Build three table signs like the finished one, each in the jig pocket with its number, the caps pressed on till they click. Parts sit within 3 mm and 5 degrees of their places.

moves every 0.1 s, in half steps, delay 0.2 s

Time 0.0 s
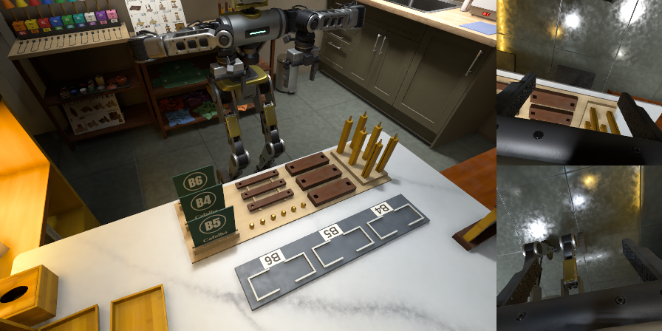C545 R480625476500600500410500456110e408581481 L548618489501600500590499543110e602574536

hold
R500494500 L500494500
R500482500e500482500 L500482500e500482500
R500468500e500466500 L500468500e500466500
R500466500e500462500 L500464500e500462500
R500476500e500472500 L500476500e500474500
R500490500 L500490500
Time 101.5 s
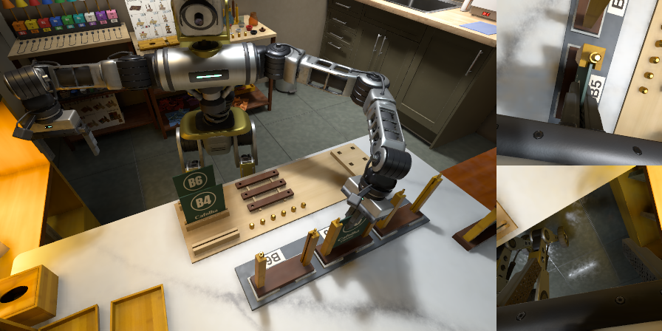C545 R376618386500600500401500484110e338588442 L564647346480597491459500591002e586590422

hold
L500500500500500500528
hold
hold
hold
L500498500
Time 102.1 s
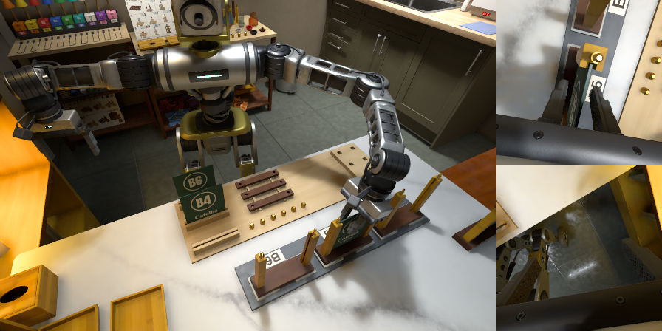C545 R376618386500600500401500484110e338588442 L564648346480597491459500591030e586590422

L500484500
L500466500
L497438500
L492416504
L481420505e501466498
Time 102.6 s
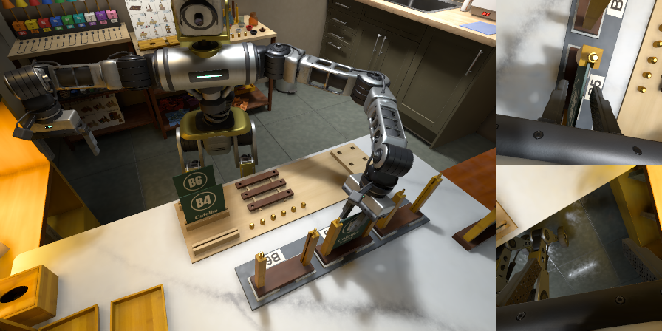C545 R376618386500600500401500484110e338588442 L564643346480597491459500591030e586589422

L467440509
L446470512
L426494517
L408508523
L397514526498500499500
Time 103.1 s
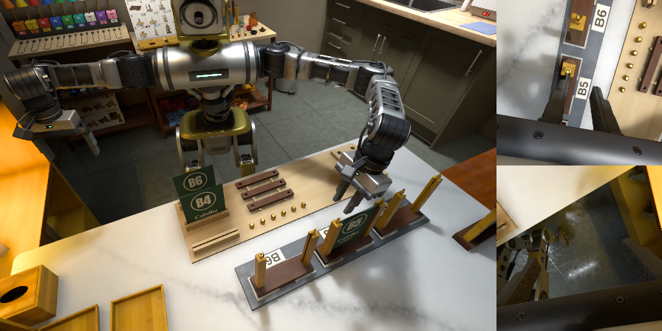C545 R376618386500600500401500484110e338587442 L554627348480598491459500591030e586582422

L395516527
Re499500502 L395514527e482498472
L393514525e476494467
L393514525499502502500e469504459
L395516527e463508456
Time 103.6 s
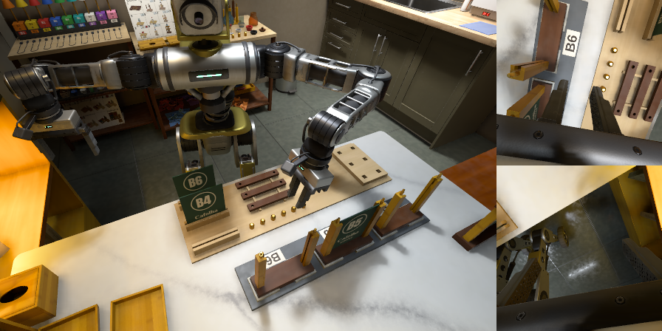C545 R376618386500600500401500484110e338587442 L525631355481598490459501591030e583583417

L395516527e456502453
L395516527
L396514525
L395516527
L395516527
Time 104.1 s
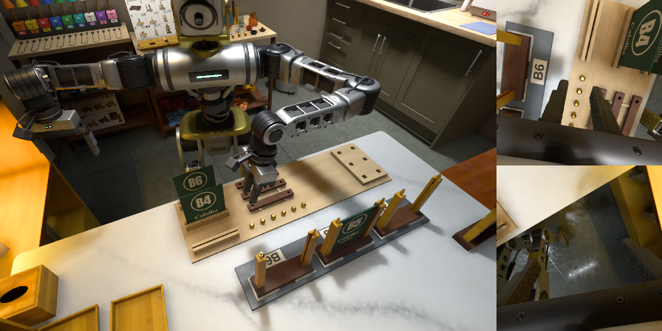C545 R376618386500600500401500484110e338587442 L496635362481598489459502591030e572584404

L395514527
L396514525
L407514521
L422512518
L446508515497500500500
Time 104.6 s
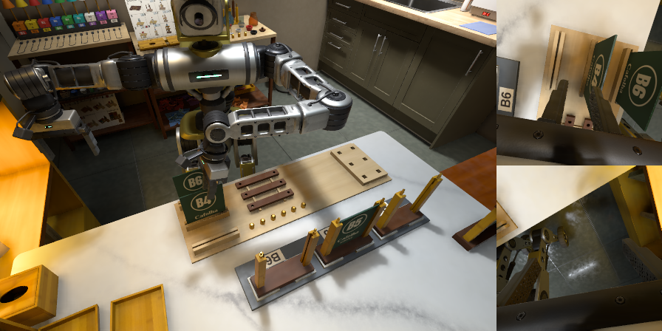C545 R376618386500600500401500484110e338587442 L467639369481598489459502591030e551585391

L468504510
L485500503
hold
hold
hold
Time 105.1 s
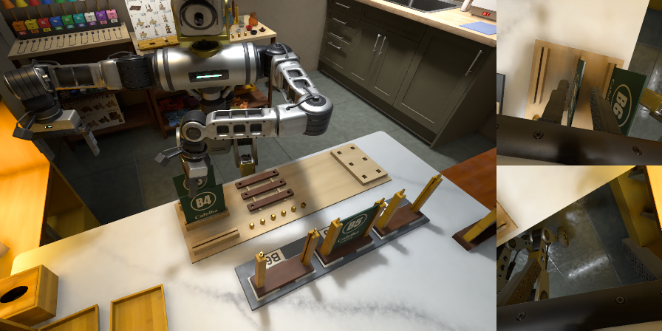C545 R376618386500600500401500484110e338587442 L456641372481597488459503591030e538586387

L500514500
L500532500
L500550500
L500558500
L500548500
L500532500
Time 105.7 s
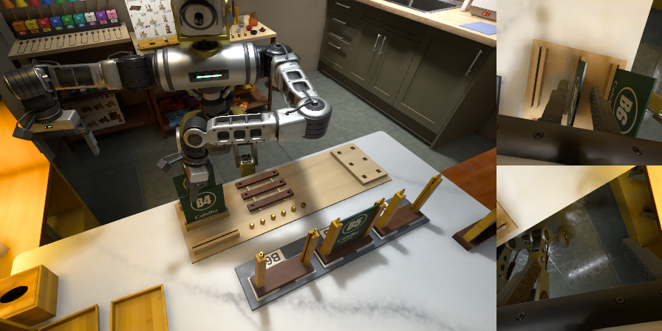C545 R376618386500600500401500484110e338587442 L456647372481597488459503591030e538590387

L500516500
hold
hold
L500498500500500500470
hold
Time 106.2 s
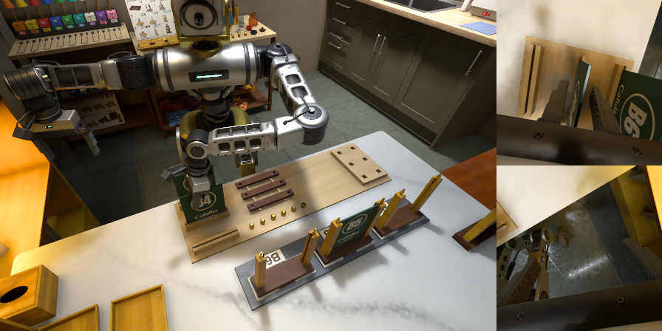C545 R376618386500600500401500484110e338587442 L456655372481597488459503591030e538594388

hold
L500500500
hold
hold
L500486500
L500466500
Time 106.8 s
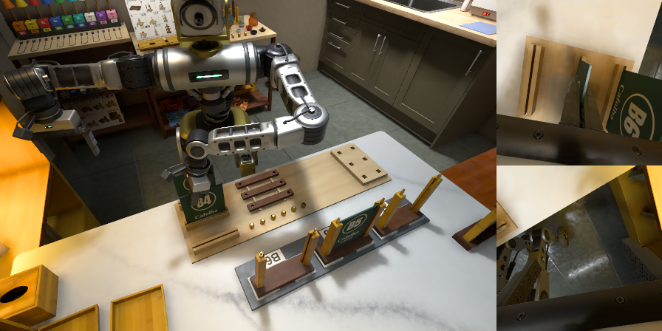C545 R376618386500600500401500484110e338587442 L456655372481597488459503591002e538594388

L503438500
L506418499e507452498
L518420500e516450500
L533436498
L557460498501500498500
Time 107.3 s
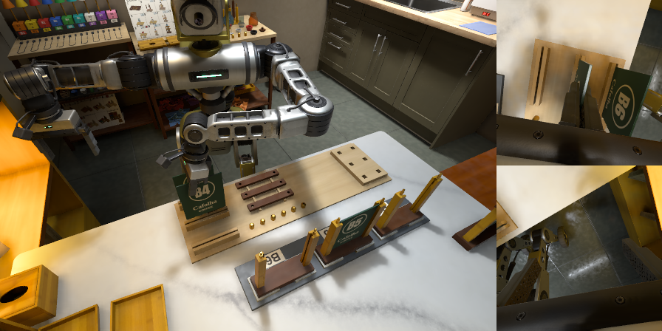C545 R376618386500600500401500484110e338587442 L457640372481597488459503591002e539587387

L579480496503500497500
L595484496
L602478496503500497500
L605474496
L605474496503500497500
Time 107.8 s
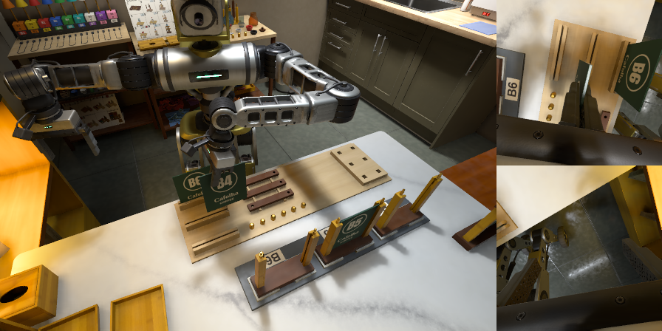C545 R376618386500600500401500484110e338587442 L477631371482598489459502591002e555581393

L605474496
L606474495501500496500
L606474495
L603472495503500497500
L605474496503500497500e544492560
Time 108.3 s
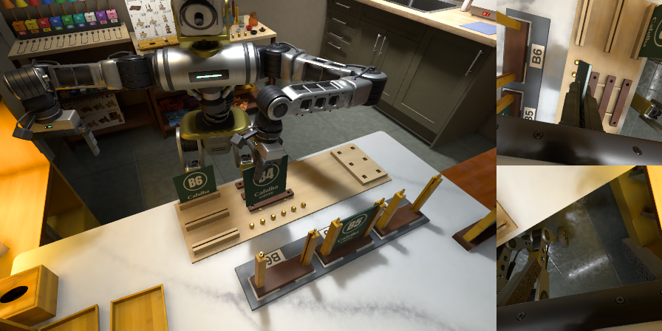C545 R376618386500600500401500484110e338587442 L506624370484598491459502591002e576580408

L605474496501500496500e540488562
L605474496501500496500
L603472495503500497500
L604472493503500497500
L606472495
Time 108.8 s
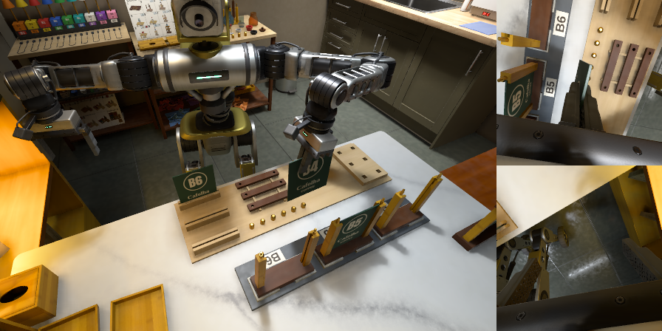C545 R376618386500600500401500484110e338588442 L535616369487599492460501591002e588578426

L605474496501500496500
L605474496
L606472495501500496500
L603472495503500497500
L603474495503500497500e501486506
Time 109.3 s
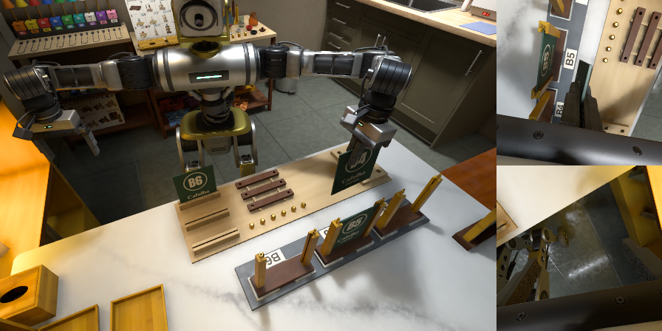C545 R376618386500600500401500484110e338588442 L565609368488599494460501591002e592578436

L604474493501500496500
L605474496501500496500
L603474495501500496500
L593480494501500496500
L576488493501500496500
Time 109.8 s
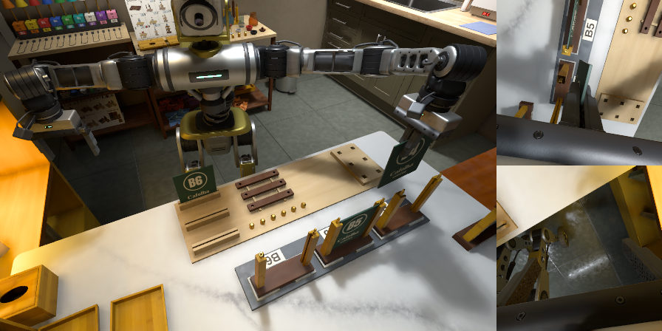C545 R376618386500600500401500484110e338587442 L594601368490599496460500592002e592575437

L551500495
L528506497
L513506497
hold
hold
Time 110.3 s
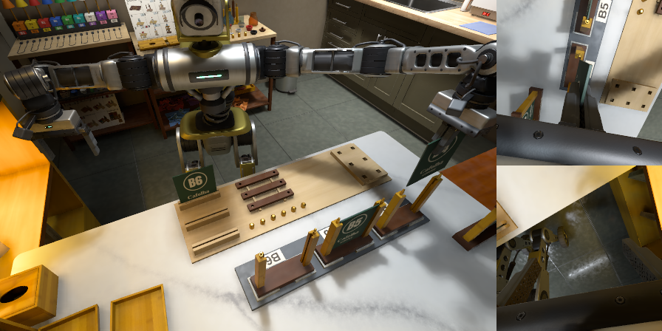C545 R376618386500600500401500484110e338587442 L609600367492600496460500591002e590573432

hold
hold
hold
L498512499
L498526499
L500532500502498501500
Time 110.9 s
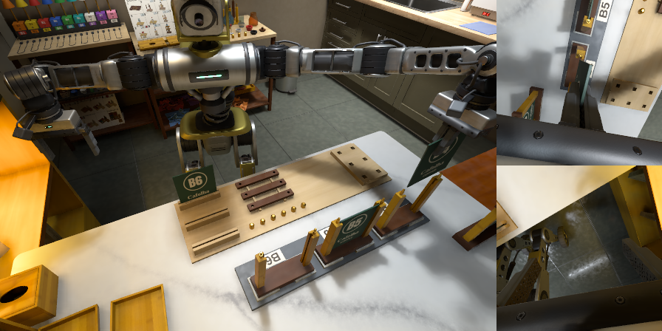C545 R376618386500600500401500484110e338587442 L609600367492600496460500592002e590573432

L500530500
L497524500
L498518499
L504516501498500506500
L512520505494500513500
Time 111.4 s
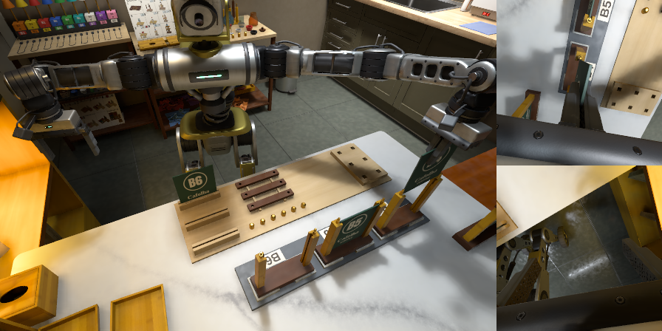C545 R376618386500600500401500484110e338587442 L609608366492600497459499591002e591576433

L516532508492500516500
L518548510493500515500
L512564505495500509500
L504576501
L500584500
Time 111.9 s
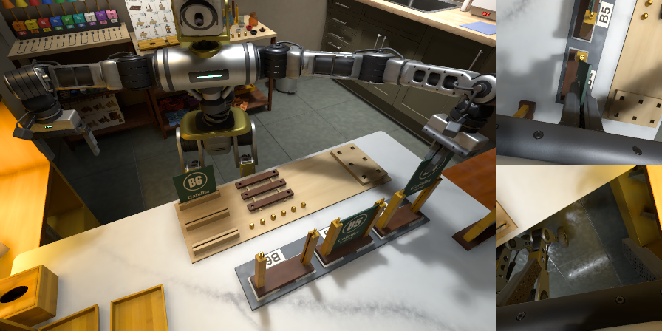C545 R376618386500600500401500484110e338587442 L612618368480598491459500591002e592579436

L502586501
L502582501
L500574500
L498556499
L500538500
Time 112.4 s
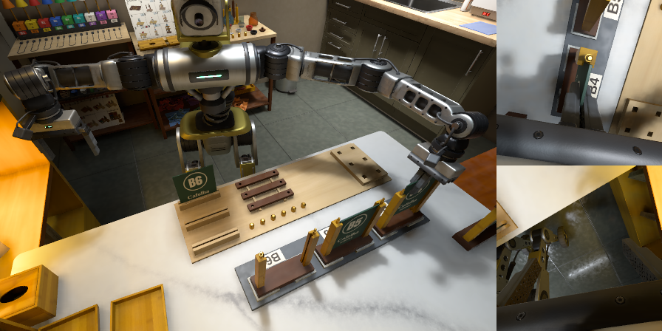C545 R376618386500600500401500484110e338587442 L612641368479597491459500591002e593587439

L500518500
hold
hold
L500502500500500500528
hold
hold
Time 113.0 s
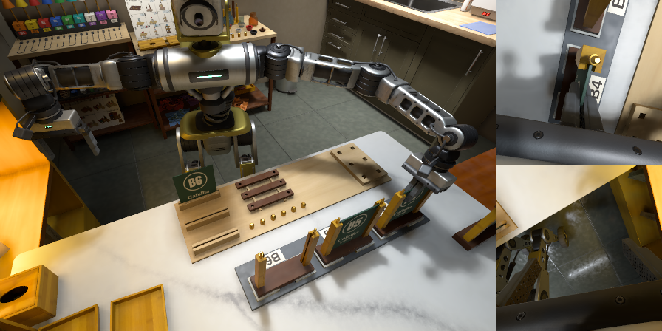C545 R376618386500600500401500484110e338587442 L612648368480597491459500591002e593590439

hold
L500490500
L500476500
L500454500e503478500
L496428502
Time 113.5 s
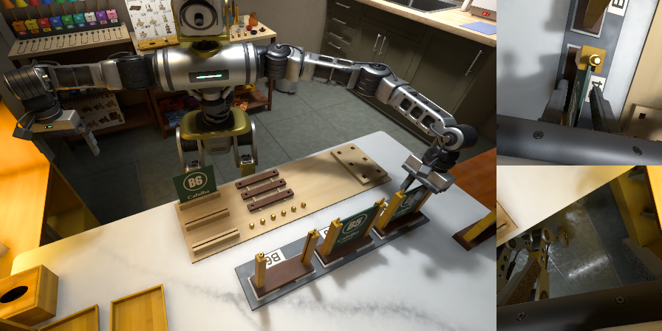C545 R376618386500600500401500484110e338587442 L612647368479597491459500591030e593590439

L487416503
L476426504
L459452505
L440480510
L420498512
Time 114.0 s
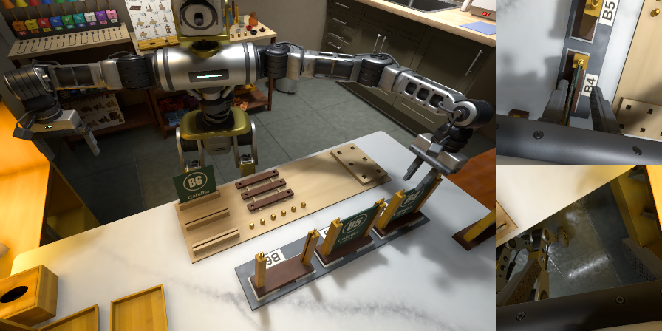C545 R376618386500600500401500484110e338587442 L609630369480598491459500591030e594584440

L405506514
L395508517
L392510517
L393510515499500502500
L393510515
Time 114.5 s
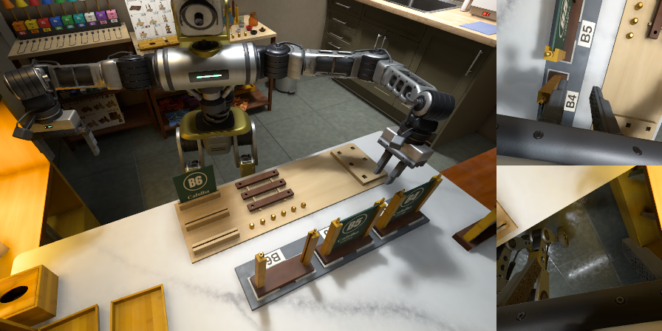C545 R376618386500600500401500484110e338587442 L587628372480598491459500591030e596584449

L393510515
L393510515
L393510515e498496475
L393510515
L395510517
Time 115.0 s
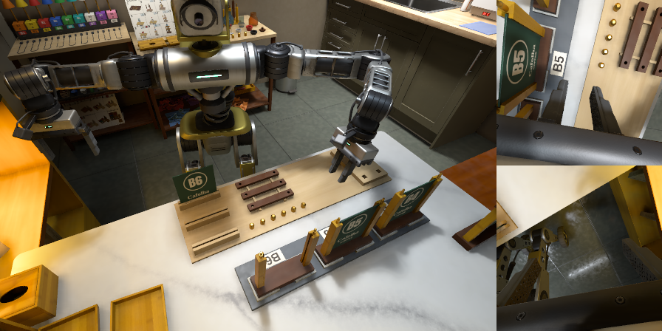C545 R376618386500600500401500484110e338587442 L557631376480598490459501591030e596585448

L394510518
L395508517
L393510515499500502500e474498429
L393510515
L395508517
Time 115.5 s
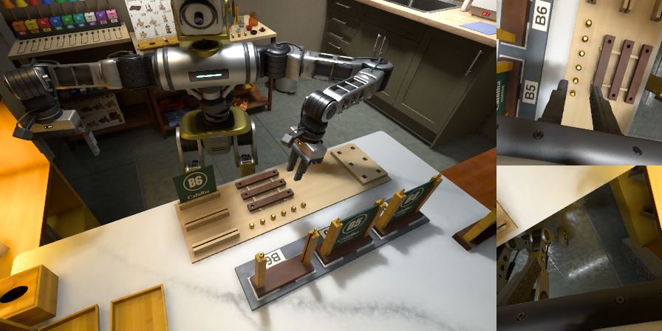C545 R376618386500600500401500484110e338587442 L528633380480598490459501591030e592585434

L395508517
L395510517500500500500
L395510517
L393510515
L393510515
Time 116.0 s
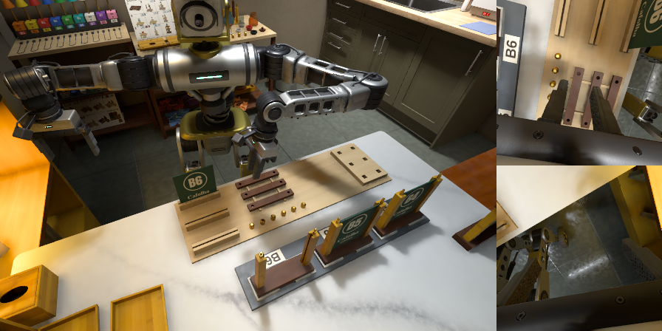C545 R376618386500600500401500484110e338588441 L498636385481598490459502591030e578586411

L395510517
L395508517
L395508517
L401510516
L413508514
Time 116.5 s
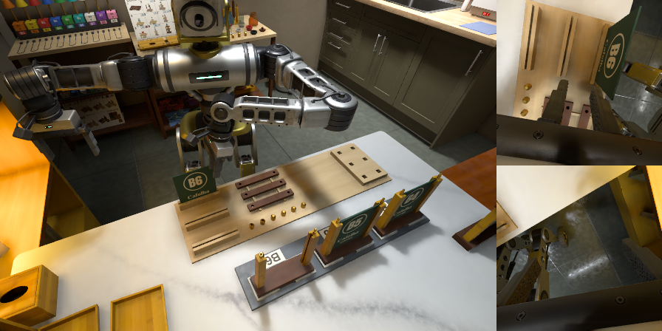C545 R376618386500600500401500484110e338588441 L469639389481598489459502591030e552588391

L434504510
L458504507
L478502505
hold
hold
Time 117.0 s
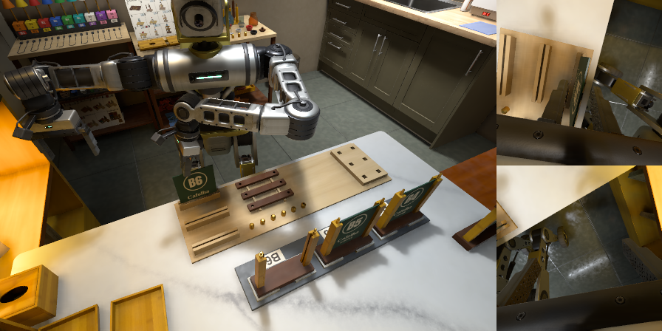C545 R376618386500600500401500484110e338588441 L448641392481598489459502591030e530589386

hold
L498516499
L498532499498500499500
L500548500
L500556500
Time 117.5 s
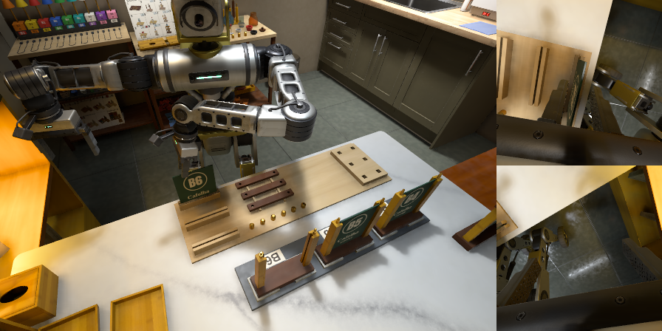C545 R376618386500600500401500484110e338588442 L447643392481597489459502591030e529590386

L499548502499500502500
L499532502
L500516500
hold
hold
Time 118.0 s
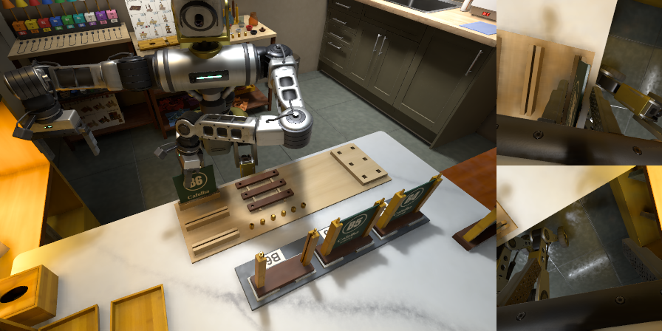C545 R376618386500600500401500484110e338588442 L447655392481597488459503591030e528596386

L502500501500500500470
hold
L500500500
hold
hold
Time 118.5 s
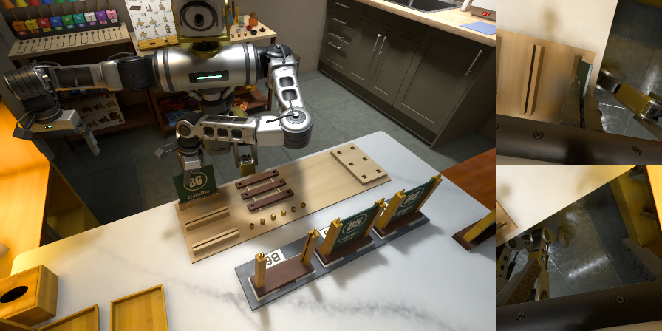C545 R376618386500600500401500484110e338588442 L447655392481597488459503591002e529596386

hold
L500486500
L500468500
L500440500
L501416498
L505406494
L510410488
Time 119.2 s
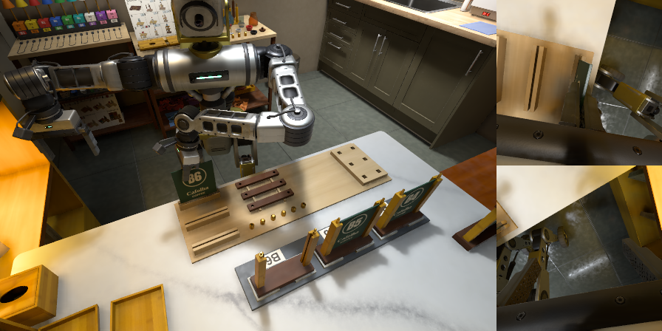C545 R376618386500600500401500484110e338588442 L447648392480597488459503591002e529593386

L521434478501502498500
L530460467
L544476451501500496500
L557480435
L564476429503500497500
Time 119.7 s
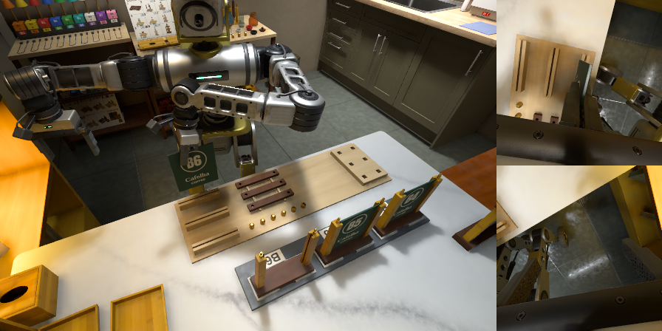C545 R376618386500600500401500484110e338588442 L451628387481597489460503592002e533582386

L567472426503500497500
L568470424501500496500
L567468426501500496500
L568468424503500497500
L568468424503500497500
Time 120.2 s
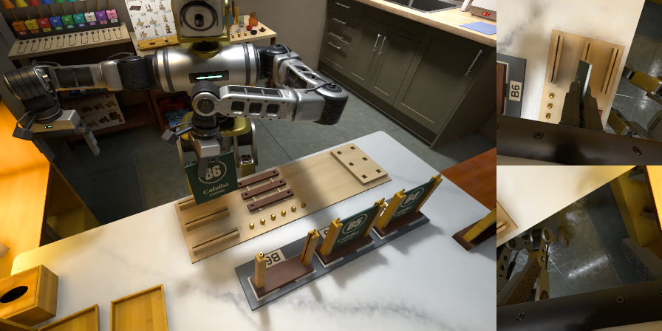C545 R376618386500600500401500484110e338588442 L469621368484598491460502592002e547580390

L569468427501500496500
L569468427501500496500
L567466426501500496500
L567468426501500496500
L567468426502500494500
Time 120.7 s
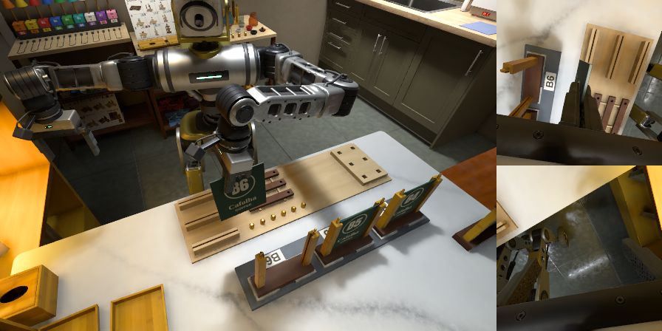C545 R376618386500600500401500484110e338588442 L488612348487599493460501592002e552576392

L566468427
L558472434501500496500
L549478444
L532484462500500497500
L519490477
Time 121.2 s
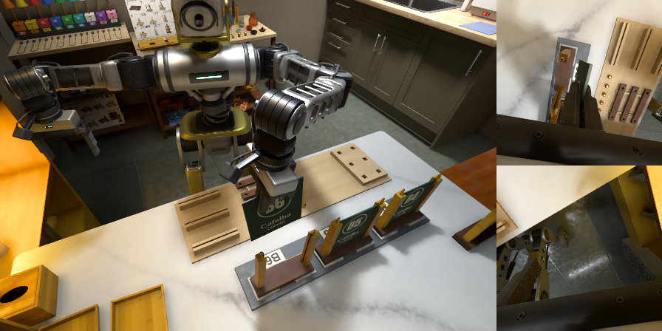C545 R376618386500600500401500484110e338588442 L506603328490599496460500592002e545570390

L509494489
L503498497
hold
hold
hold
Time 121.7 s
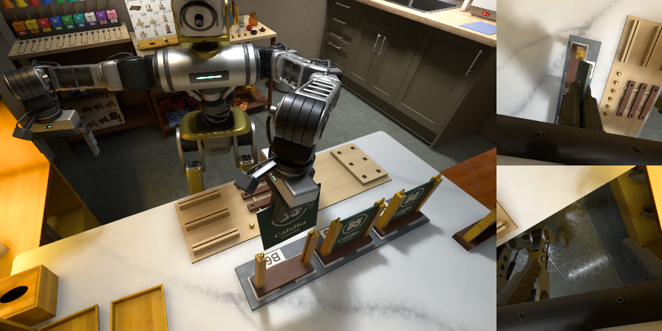C545 R376618386500600500401500484110e338588442 L511600322492600496460500592002e540567389

L500514500501498498500
L500528500
L500532500
L499528502
L497522500
L497518497499500502500
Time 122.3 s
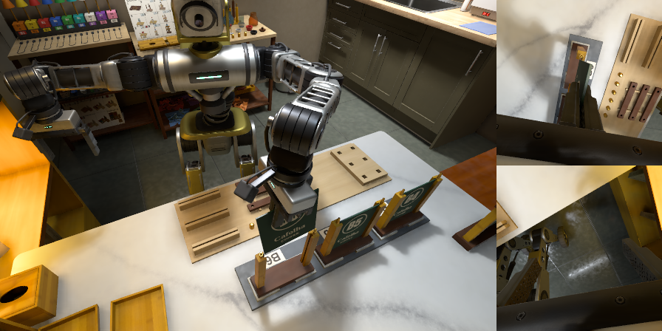C545 R376618386500600500401500484110e338588442 L511605322492600497459500591002e541570389

L504518501496500507500
L511520506496500515500
L518532510493500518500
L519548508493500515500
L512564505497500510500
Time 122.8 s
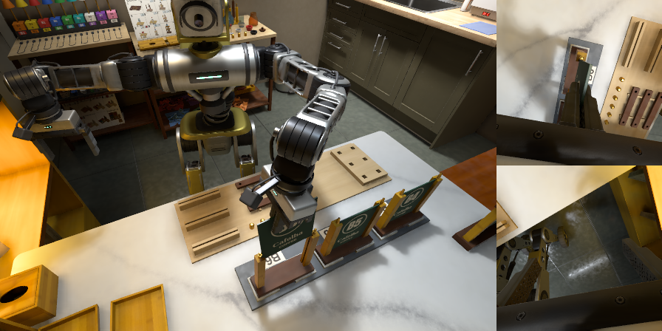C545 R376618386500600500401500484110e338588442 L512611323487599494459500591002e547574390

L502576501
L500586500
L500588500
L502582501
L500574500
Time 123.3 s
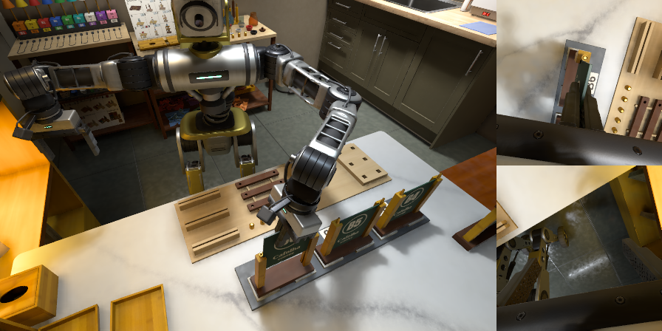C545 R376618386500600500401500484110e338588442 L514630324479597491460500591002e557586394

L500556500
L500538500
L500518500
L500506500
hold
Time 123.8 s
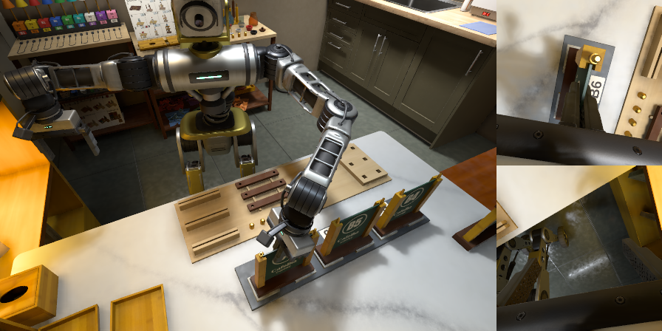C545 R376618386500600500401500484110e338588442 L515648324479597491460500591002e557595394

hold
L500500500
hold
hold
hold
L500500500500500500528
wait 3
